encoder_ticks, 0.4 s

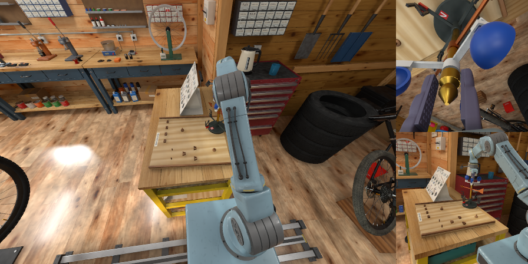R joints -9 46 -27 65 -6 87 68, 686 -43 244, 0 0 -100, 94 -34 0, 30. Torso joints 583. Base. Camera 19 176 709, 67 -8 -74, -11 -99 0
1941,2569,1739,2787,1984,3042,2826,30,583,0,0,2048

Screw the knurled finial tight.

2004,2544,1899,2798,1878,3012,2304,30,583,0,0,2048
